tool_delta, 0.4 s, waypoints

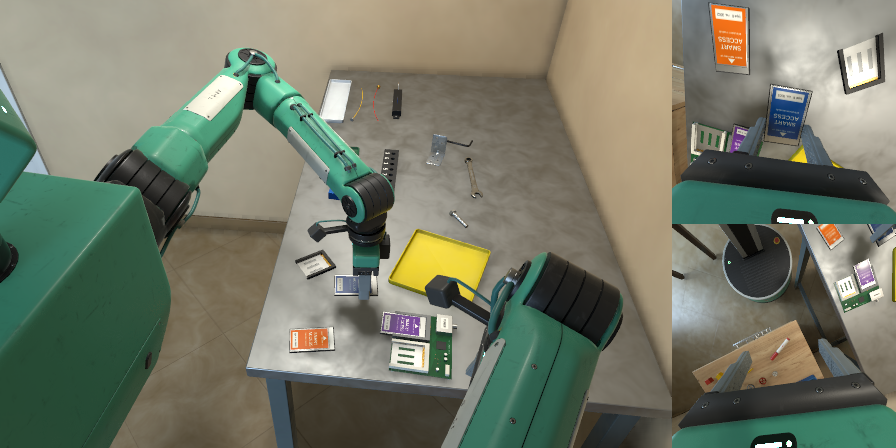R 143 547 306, -21 97 9, 40 0 92, 99. L 49 769 703, 0 100 -2, 2 2 100, 53. Camera 828, -1 66 75, 100 1 0

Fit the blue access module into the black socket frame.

R530542555485545533491 L502497464500500449490
